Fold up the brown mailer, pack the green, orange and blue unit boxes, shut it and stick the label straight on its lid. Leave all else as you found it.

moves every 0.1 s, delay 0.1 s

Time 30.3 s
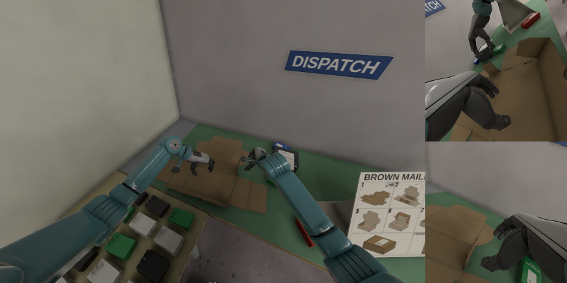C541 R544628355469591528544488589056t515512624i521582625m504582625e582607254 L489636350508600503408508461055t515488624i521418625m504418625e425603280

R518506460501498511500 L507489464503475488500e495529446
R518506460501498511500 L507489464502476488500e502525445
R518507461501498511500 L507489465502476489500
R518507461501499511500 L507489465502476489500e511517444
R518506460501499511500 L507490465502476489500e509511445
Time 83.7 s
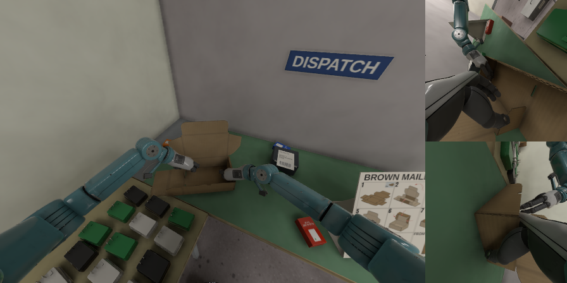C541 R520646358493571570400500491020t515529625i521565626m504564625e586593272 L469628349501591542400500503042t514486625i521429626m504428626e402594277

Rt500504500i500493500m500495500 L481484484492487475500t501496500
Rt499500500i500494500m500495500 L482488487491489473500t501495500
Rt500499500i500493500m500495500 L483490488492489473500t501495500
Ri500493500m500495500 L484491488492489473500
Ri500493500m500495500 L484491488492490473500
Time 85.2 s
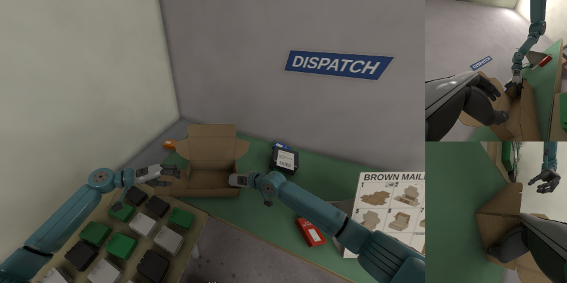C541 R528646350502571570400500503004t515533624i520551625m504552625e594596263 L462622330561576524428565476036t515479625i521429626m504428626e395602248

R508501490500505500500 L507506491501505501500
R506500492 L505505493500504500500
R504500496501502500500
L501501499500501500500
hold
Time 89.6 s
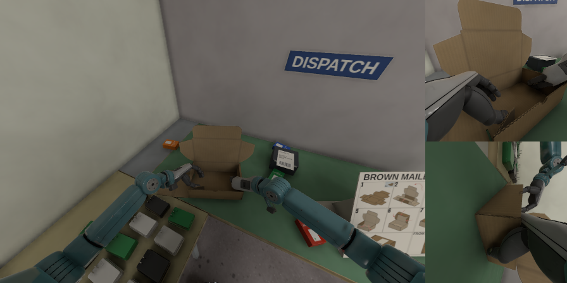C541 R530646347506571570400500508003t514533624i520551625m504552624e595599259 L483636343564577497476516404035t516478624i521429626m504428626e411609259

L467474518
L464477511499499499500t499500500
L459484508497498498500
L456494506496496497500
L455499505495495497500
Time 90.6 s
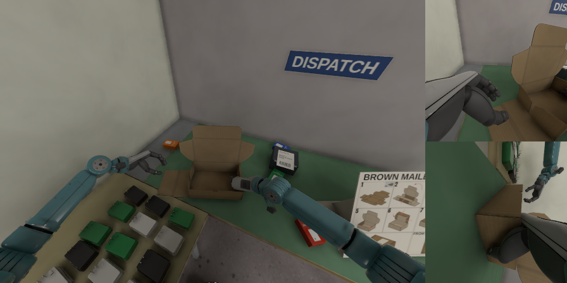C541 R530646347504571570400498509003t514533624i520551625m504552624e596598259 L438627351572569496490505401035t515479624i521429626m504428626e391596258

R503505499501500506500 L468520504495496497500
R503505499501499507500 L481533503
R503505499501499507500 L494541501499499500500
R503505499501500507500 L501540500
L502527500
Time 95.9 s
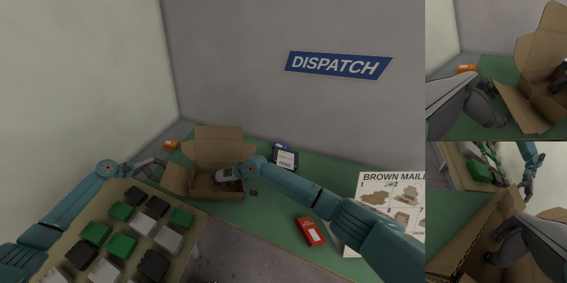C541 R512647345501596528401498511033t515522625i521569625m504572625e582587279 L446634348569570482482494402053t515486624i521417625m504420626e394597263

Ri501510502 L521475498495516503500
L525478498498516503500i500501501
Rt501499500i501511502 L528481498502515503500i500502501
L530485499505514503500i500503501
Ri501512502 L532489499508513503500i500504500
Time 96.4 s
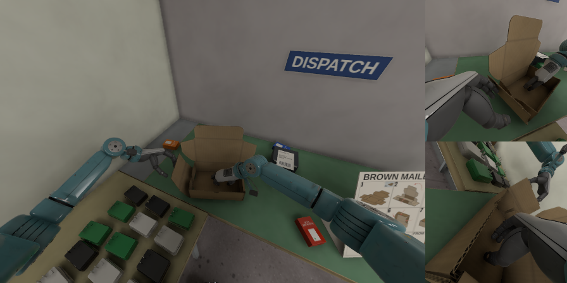C541 R512647345501596528401498511033t515522625i521569625m504572625e582587279 L458622345556574463456489411054t515487624i521416626m504420626e398593275

L533495499510514504500
Ri501513502 L534500498510515506500i501503500
Rt501499499 L532505499510516507500
Ri502514501 L529509501510517508500
Rt500499500 L523510502509518509500
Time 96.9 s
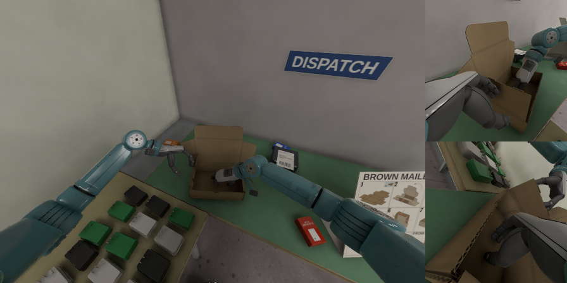C541 R512647345501596528401498511034t516522624i521569625m504572625e582587279 L474621344537586465433498425051t515487624i521422626m504420626e408593283

Ri502514501 L516510502507518510500i500498500
Rt499500501i502514502 L510510503505518511500i500497500
L507511504505518511500i500497500m500499500
Ri501514502 L505511504506518510500
L503511504507519509500
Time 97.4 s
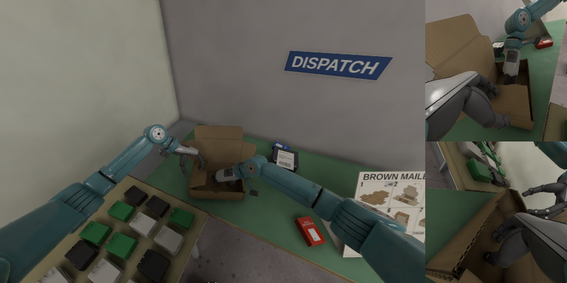C541 R513647345501596528401498511034t516523624i521571625m504572625e582587279 L480626345509594468413491451051t515487624i521420626m504422625e417589293

Rt498498500 L501511504508519507500m500496501
L500511504509519505500m500495501
Ri502514502 L498512504511519503500
Rt500499500 L497512504512518502500m499495501
Rt501500500i502515502 L496513503514516500500
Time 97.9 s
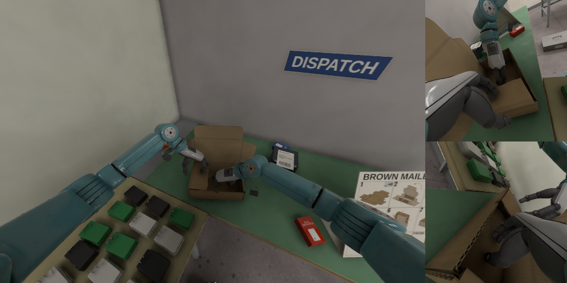C541 R513647345501596528401498511035t514521624i521571625m504572625e582587279 L479631347490599486402488483052t515487624i521420626m505420625e420587295

L495514502516514499500
L493515501518511497500
L493515501519508496500
L494514501520506496500m500501500
L495513500521504496500i500501500m500502500
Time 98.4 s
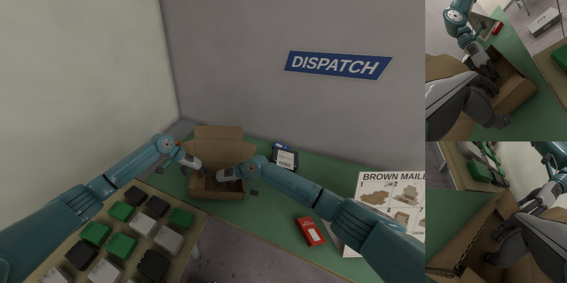C541 R513647345501596528401498511035t515521624i521571625m504572625e582587279 L477638349495598521400494502054t515487624i521419625m504417626e411593286

Ri501515502 L496513500521503496500m501503500
Rt500501500 L496514500521502496500i499502500
Ri501516502 L496517503519501496500
L496519505516501497500i500503500
L497513504509500499500
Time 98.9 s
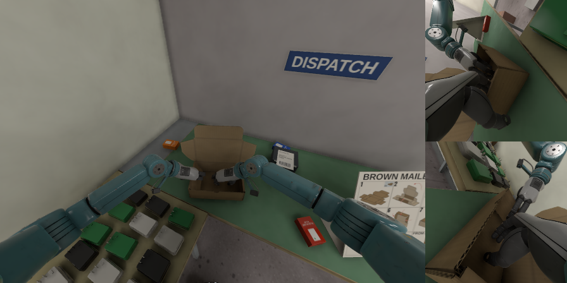C541 R513647345501596528401498511035t515522624i521571626m504572625e582587279 L476644350503583555400500506053t515487624i520418625m504420626e404598274

L498506502
Li500503500
L499502502500500500500
Ri502517501
hold
Lt501492500i500499500m500506500
Lt502478501m499512502
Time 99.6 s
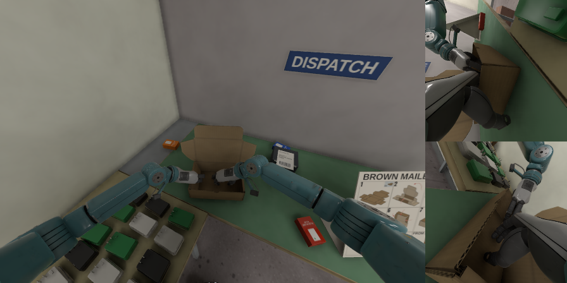C541 R513647345501596528401498510034t515522624i521571626m504572625e582587279 L476646351504580560400500506051t515486624i521419625m505421626e404599273

Lt503475499i500506500m500520494
Lt503475497i501514500m500520493
Lt503481496m500520492
Ri502511500 Lt503475492m500519491
Ri502509500 Lt503468488m501519491
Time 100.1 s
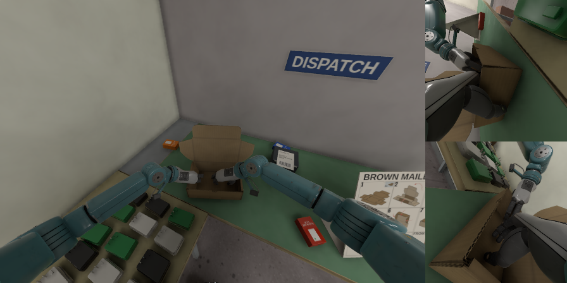C541 R513647345500596528401497511037t515522624i521577626m504572625e582587279 L476646351504580560400500506021t517466625i522428626m503433624e404599273

Ri502508501
Rt500501500i501506500 Lt502468487
Rt500505499i500498500m500499500 Lt501468487
Rt501510498i500494499m500497499 Lt501469486m502516492
Rt501512498i500492499
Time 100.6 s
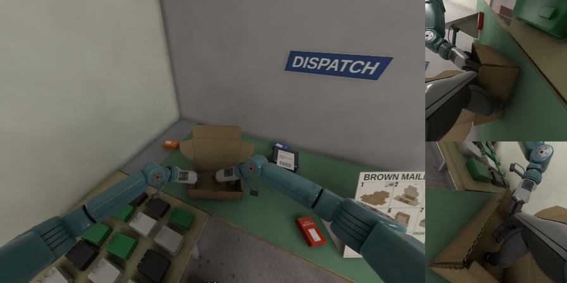C541 R512647345501596528401498511032t515525624i520574625m504571625e582587279 L475646351503580560400499506011t517459625i522431626m503435623e404599273

Rt501508498
Rt501501500i501498500 Li500503500
Rt500496501i501500501m500501500 Li500505499
Rt500494501i501502501
Rt500493502i501503502m500502501 Li500505500
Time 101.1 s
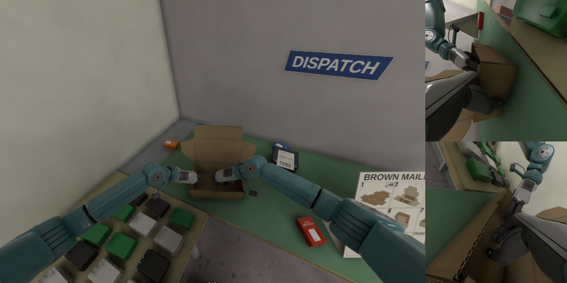C541 R512648345501596528401498511023t515531623i520568623m504569624e582587279 L475646351503580559400499506004t517455623i522434625m504436622e404599273

Ri501504502 Li500504500
Rt500494502 Lt499492497i499503499m500496503
Lt501483492i499513495m500501501
Rt500494501 Lt503469482i498522491m500507499
Rm500501500 Lt504464477i499524489m500511495
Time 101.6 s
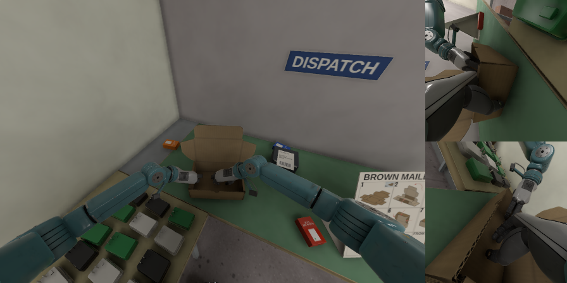C541 R512647345501596528401498511026t515528624i520569624m504571625e582587279 L475646351503580559400499506003t517455623i521437625m504436624e404599273

Li499524490m500511496
Lt505464478
Lt504464477
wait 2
L504504502508500499500t502480491i498512496m500505498
L506509503515500499500t500501500i500501500m500501500
L505511503511501499500i500499500m500499500
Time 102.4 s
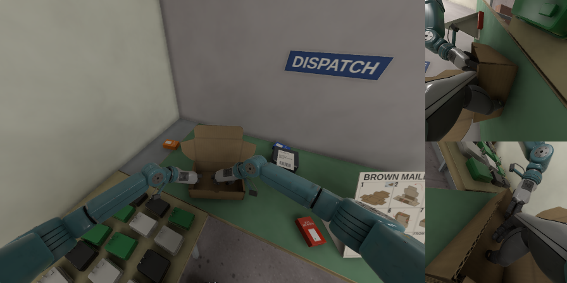C541 R512647345501596528401498511028t515527624i520568624m504572625e582587279 L476646351503576565400500505004t518456624i522437625m504436624e404600270

L503514502505501500500t499501500i500498500m500498500
L500515501t499499499i500497500m500497500
Lt499499499i501496500m500496500
Lt498511499i500491501m500491501
Lt498520499i499489501m500489501
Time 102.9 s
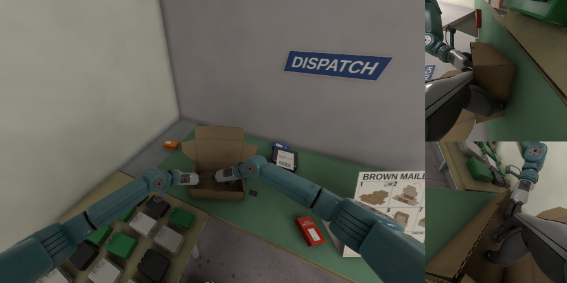C541 R512648345502596528401498511029t515526624i520568624m504572625e581587280 L477647352505573568400501505013t517462624i523434625m504433624e404601271

Lt498521499i498493500m500492501
Lt499510500i499498500m500497501
Lt500501501i499502500m500501501
Lt500498501i500503500m500503500
L498510501t500503500i500497500m500498500
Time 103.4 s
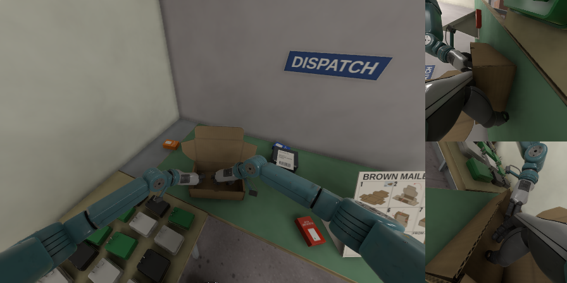C541 R512647345502596528401498511029t515526624i520568624m504572625e581587280 L477647352505573568400501506039t515479624i521426626m504425626e404601271

L499498501t500507500i500494500m500495500
L500483500500501501500m500495500
L501466496490501501500
L500455492479500501500
L497454492473499498500
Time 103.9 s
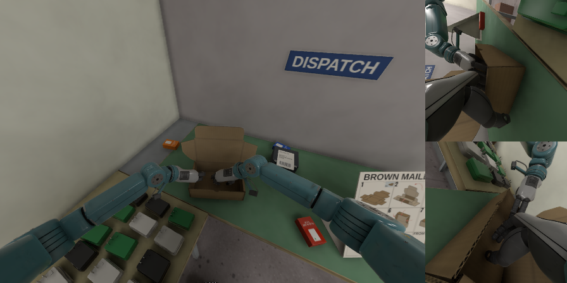C541 R512647345502596528401499511029t515526624i520568624m504572625e582587279 L477637350504580560400500507050t515485624i521421626m504421625e402596275

L495456496473498494500
L490461503476496487500
L486465511480493480500
L484468515482491477500
L484470515483490477500
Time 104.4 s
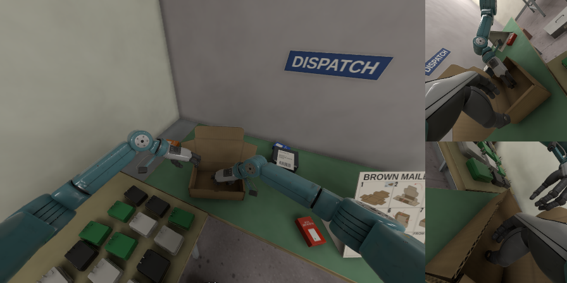C541 R512647345502596528401499511029t515526624i520568624m504572625e581587279 L473616349522595522403524495050t515486624i521421626m504420625e401589282

L485470515483490477500
L485471515483491478500
L485471517483491478500
L487471520484491479500
L495474530489494486500
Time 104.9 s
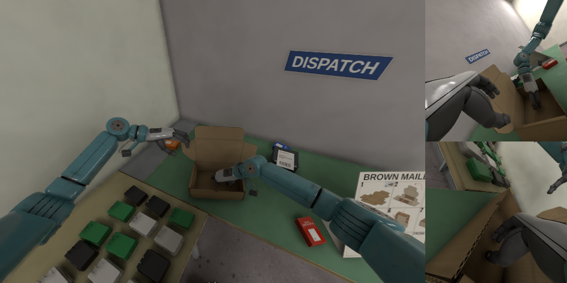C541 R512647345502596528401499511029t515526624i520568624m504572625e581587279 L466599356558581500424555466050t515486624i521421626m504420625e402588285

L503479538495498494500
L505488529
L502496513
hold
L500501502
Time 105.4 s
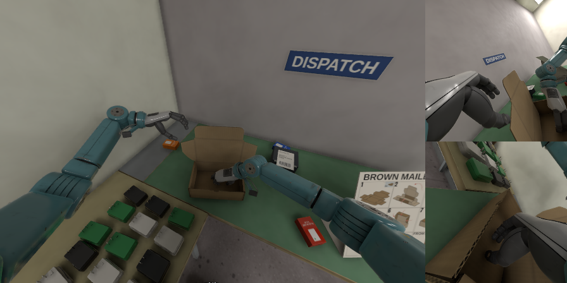C541 R512647345502596528401499511029t515526624i520568624m504572625e581587279 L466590368566575497430559460050t515486624i521421626m504420625e409582294

L501501502500499500500
hold
hold
L502502501t500502500i500498500m500498500
L506502502t500507500i500492500m500493500
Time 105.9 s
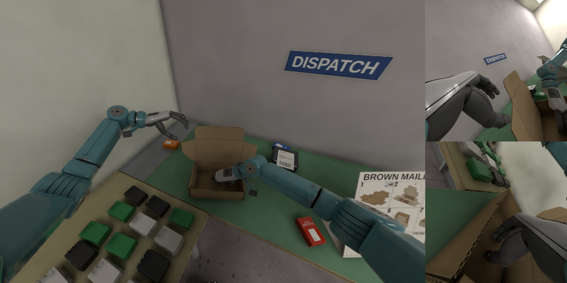C541 R512647345502596528401499511029t515526624i520568624m504572625e581587279 L466590368566575498430559459050t515486624i521421626m504420625e409582294

L509501502t500510500i500490500m500491500
L512501502t500508500
L523501501m500496500
L535501501500501500500
L545501499501502499500
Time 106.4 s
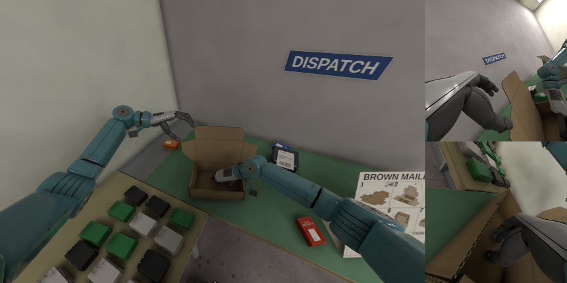C541 R512647345502596528401499511029t515526624i520568624m504572625e582587279 L475590368566575497430559460069t515495625i521411626m504411625e414583295

L545501497504503498500
L529501495512508496500
L510502493519513493500
L500504492522516493500
L498505491523517495500
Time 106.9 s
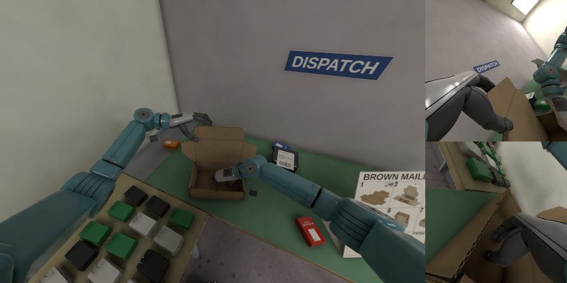C541 R512647345502596528401499511029t515526624i520568624m504572625e581587279 L490591365571570502431570483070t516496625i521411625m504411625e423586297

L499507491524518497500
L499510490524518500500t496500500
L499515490524518503500t493501499
L500522491523516505500t491502499i502504500
L500531495516511504500t491503499i503505500
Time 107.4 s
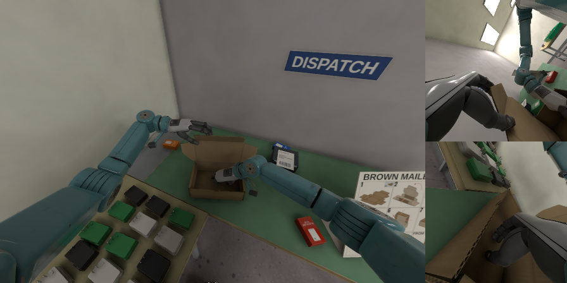C541 R512647345502596528401498511029t515526624i520568624m504572625e581587279 L489594360574567509435567536068t519492625i519407625m504411625e427583300

L500538499507504501500t492504499i503506500
L499539503497496498500t494504500
L499536505491490496500t495505500i502508501
L499525505492492497500t497505500i501507501
L499510503497498500500m501505500
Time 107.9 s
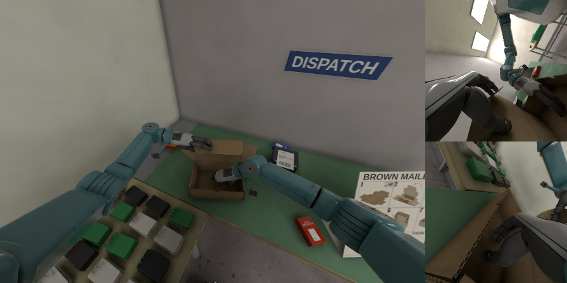C541 R512647345502596528401499511029t515526624i520568624m504572625e582587279 L489610359575564513436568536072t511496624i522412625m503406625e429588297

L499486499505505504500t503497500i499504500m501502500
L497468496508509507500t504493500i499504500m500503500e488488506
L490461499500504504500t504492500
L480465503491497499500t502501500i499496500m500502500
L468479504490495497500i499493500
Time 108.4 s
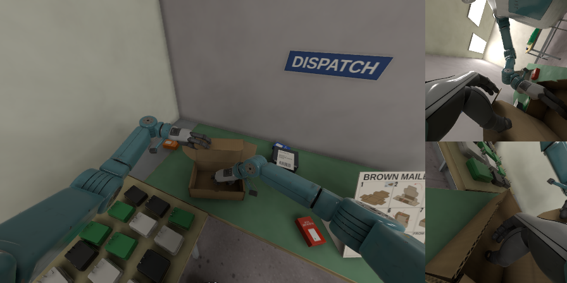C541 R512647345502596528401498511029t515526624i520568624m504572625e581587279 L486598358573567510435564541063t515491624i522417625m504409625e424584299

L458492502494496498500i500494500
L454498501496498499500i500499500
L457499501497499500500
L473500502499499500500
hold
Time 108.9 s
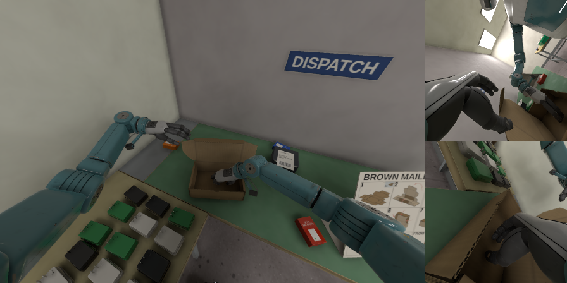C541 R512647345502596528401499511029t515526624i520568624m504572625e582587279 L465593358574566508435569531070t515495624i521411626m504410625e414581297

hold
L501501501
hold
L499503502499499500500t500497500i500502500m500503500
L495514507496492498500t500492500i500508500m500508500
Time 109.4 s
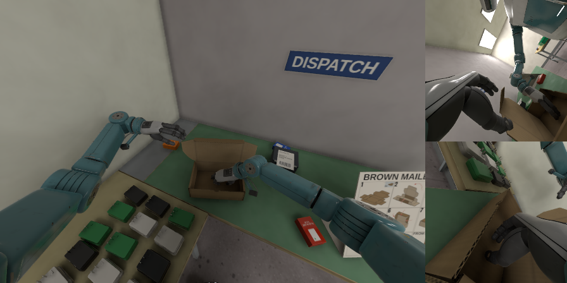C541 R512647345502596528401499511029t515526624i520568624m504572625e581587279 L464594359574566508435569530069t515495624i521411626m504411625e414582297

L490525511492484496500t500488500i500511500m500512500
L488531513491481495500t500489500i500511500m500512500
L488531514491480495500t500490500i500510500m500511500
L489531514491480495500t500492499i500506499m500503499
L489531513491480496500t500501500i500502500m500501500e496517481
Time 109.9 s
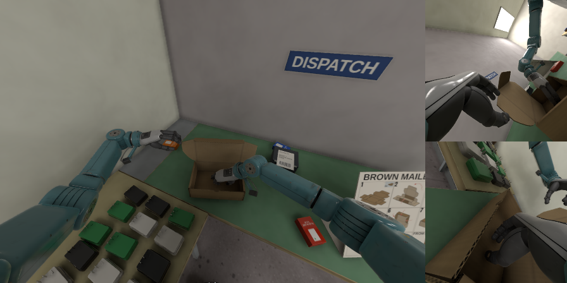C541 R512647345502596528401498511029t515526624i520568624m504572625e581587279 L458608365575562523437577497038t515480624i521426625m504426625e412591288

L489532513491480496500t500498500i500502500m500502500e497516482
L492530514492481496500t501490498i500508499m500505499
L511524515495488497500t500499500i500502500m500501500
L529517513t500493499i500505499m500502500
L527509499t499504501i500496501m500499501
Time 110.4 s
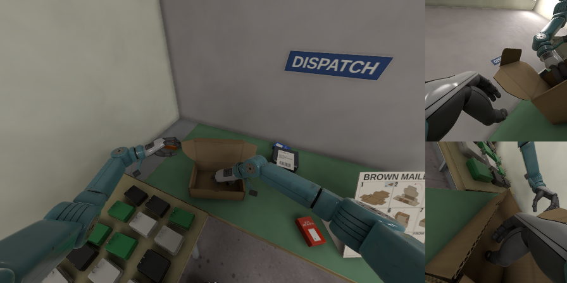C541 R512647345502596528401498511029t515526624i520568624m504572625e582587279 L461621372571561534445579473031t515475624i521431625m504428625e417597284

L514503481
L504502469t500504501
L503501467
L509500470
L517500474e493510474
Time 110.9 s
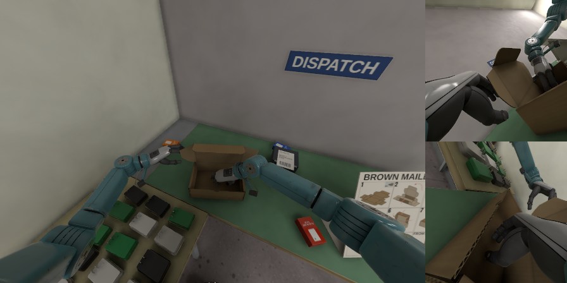C541 R512647345502596528401499511029t515525624i520568624m504572625e582587279 L466622358571562535445579473035t515478625i521429626m504428625e412606268

L525500482
L531498491i501497500
L533498502
L533499510
L529501519i501497500
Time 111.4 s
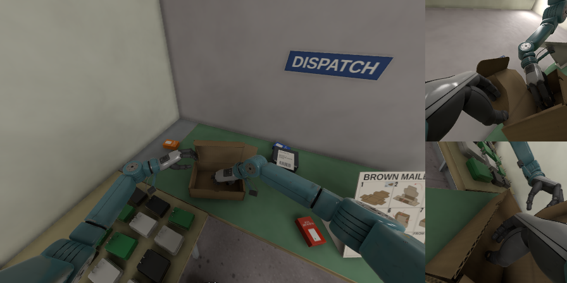C541 R512647345502596528401499511029t515525624i520568624m504572625e582587279 L480621355571561535445579473035t515478625i521428625m504430625e417609266

L524502523i501500500
L515502516i500501500m500497501
L505501507
Lm500496501
hold
L500501499
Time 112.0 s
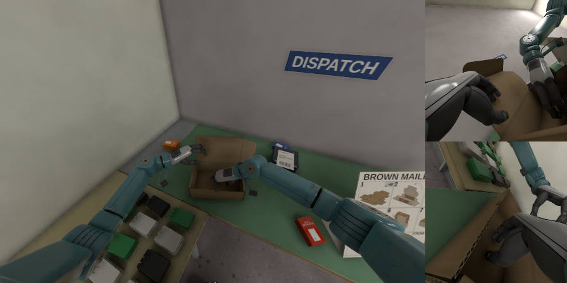C541 R512647345502596528401499511029t515526624i520568624m504572625e582587279 L487621361571561534445579473035t515478625i521428625m504429625e422607272

L499501481m499496501
L497502461500500501500
L498502456500502506500e472505465
R504508498 L502501463501504512500
R506489498 L507502479501506519500m500501500
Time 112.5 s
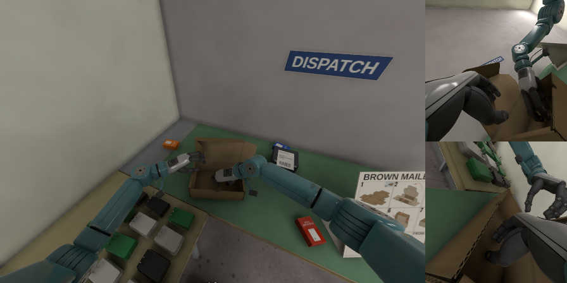C541 R512647345502596528401499511029t515526624i520568624m504572625e582587279 L486622345567566534439575474037t515478625i521428625m504426626e412609259

R509467497499501499500 L509503493501508524500m500502500
R509448499501502500500t500498500i501500500 L509502501502508526500
R513449498 L509503503502508527500m500502499
R526463499503500499500e528481496 L510505504502508527500
R539480499506498499500 L510508505502508527500
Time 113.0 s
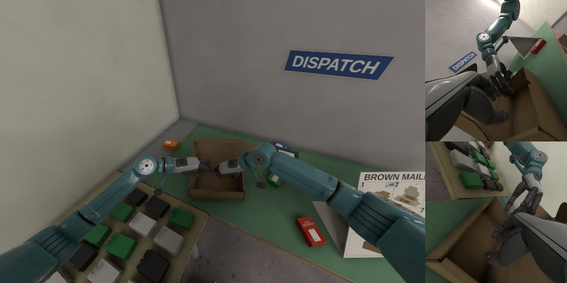C541 R518627343503596529401499513034t515522624i521572625m504572625e594579279 L489624342536589529410541487035t515478625i521428625m504428625e407599274

R541500497510496499500 L511515504503508527500
R534517497514495499500 L510522504503508526500
R520529502518496498500 L506532503501505518500
R507534507520499498500 L503539501500502508500
R501536509522500499500 L501536499500501502500
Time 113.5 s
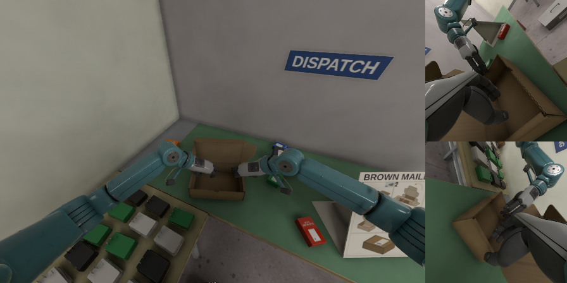C541 R534633344503585552400500506035t515522624i521572625m504572625e604583267 L492636344501595530400501499035t515478625i521428625m504428625e416597284

R500534509521500499500 L500528500
R500527505513500499500 L500521500
R499518501 L500516500
R499513500 L500509500
R500514500
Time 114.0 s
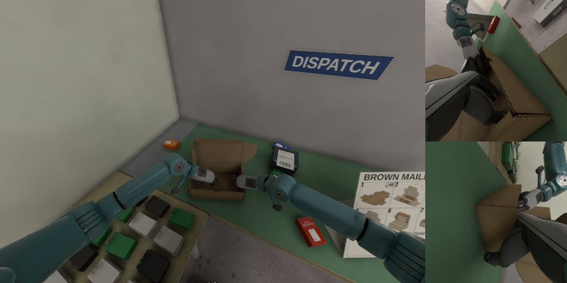C541 R534645348504571571400499507035t515522624i521572625m504572625e601591263 L493648345501595531400501500034t515478625i521430625m504428625e418599283

R502517500 L498508500
R503518499 Li500498501
R503517500
Li501497501
hold
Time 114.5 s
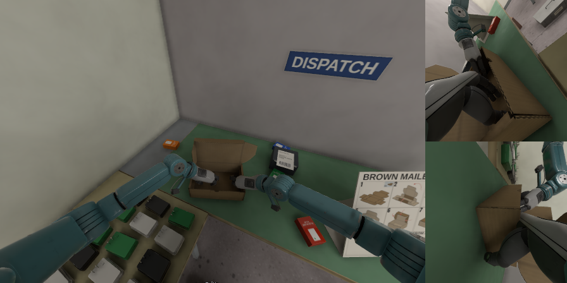C541 R534647349503573569400498507035t515522624i521572625m504572625e601590265 L493648345502595531400502500034t515478625i520430625m504428625e418599283

hold
Re496510492
Re492518486 Li501496501
Re488524482 Li501496502
Re486525480
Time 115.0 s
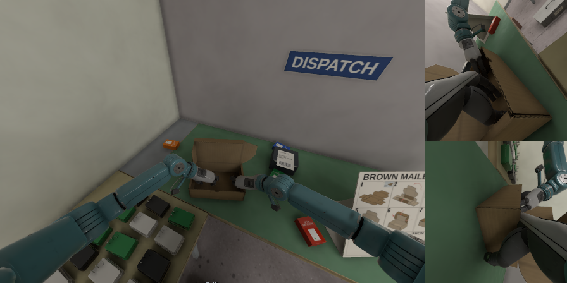C541 R534647349503573568400498507035t515522624i521572625m504572625e599595262 L493648345502595531400502500034t515478625i521429625m504428625e418600283

Re484525480
Re481524480 Li502495501
Re479523480
Re477522481
Re475520482 Li501495501
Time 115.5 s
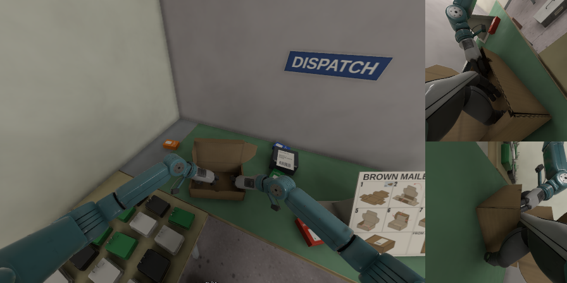C541 R534647349504573568400498507035t515522624i521572625m504572625e589605254 L493647345502595531400502500034t515478625i521429626m504428625e418599283

Re477517484
hold
hold
Li501494501
hold
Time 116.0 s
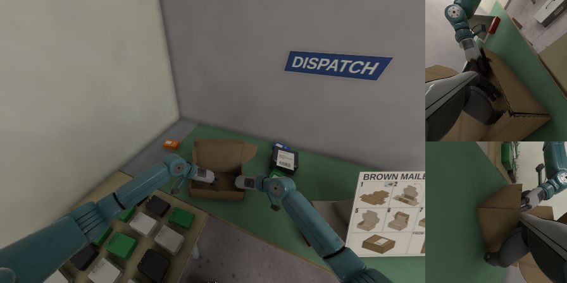C541 R534647349504573568400499508035t515522624i521572625m504572625e583609251 L493647345502595531400502500034t515478625i521429626m504428625e418599283

hold
R502502500 Li502494500
R501488500502498499500
R500471497493498500500
R499458492483499502500
R500457490476501504500e501484527
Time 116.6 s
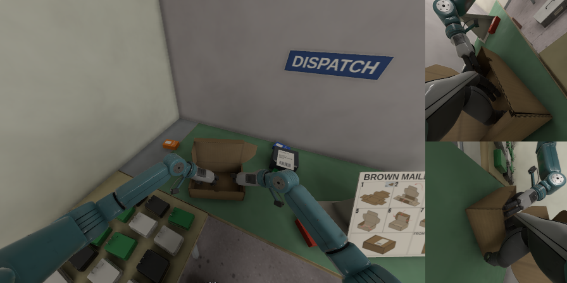C541 R534636346503581558400500506035t515522624i521572625m504572625e585606255 L493647345502595531400502500034t515478625i522429625m504428625e418599282

R502462492475504506500 Li501493502
R506473496479509511500
R510485500484515515500
R513494503488518517500 Li500493502
R514497504490519518500
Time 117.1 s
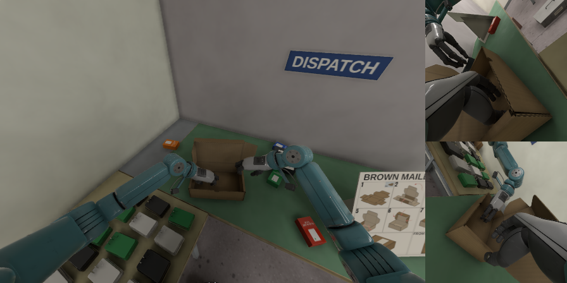C541 R537624343491596528405483528035t515522624i521572625m504572625e585602261 L493647345502595531400502500034t515478625i521429625m504428625e418599282

R514497504490520518500
R514498504490520518500
R513498505490520518500 Li501492501
R514498504490520518500
R514498504490519517500
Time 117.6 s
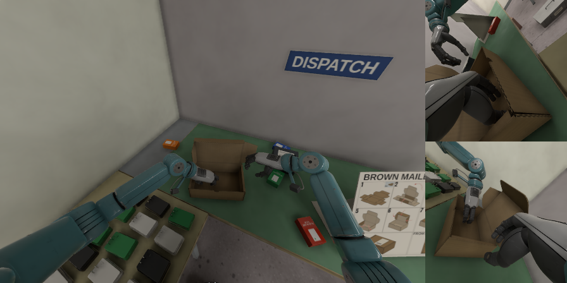C541 R544622344467593518433463564035t515522624i521572625m504572625e584606255 L493647344502595531400502500034t515478625i521429625m504428625e418599282

R513499504491519517500
R513499504491520518500 Li501491501
R513499503490520518500
R514499504490519517500
R514499506490519517500
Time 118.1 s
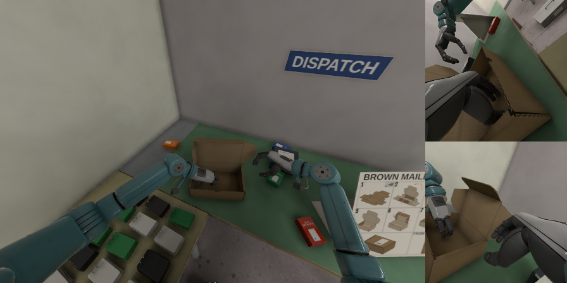C541 R550621346444581518473462589035t515522624i521572625m504572625e581611248 L493647344502595531400502500034t515478625i521429625m504428625e418599282

R513498513491519517500e498502497
R512499520492517515500
R508499531495510509500
R501499537e505484530 Li501491501
R487498527e503488522
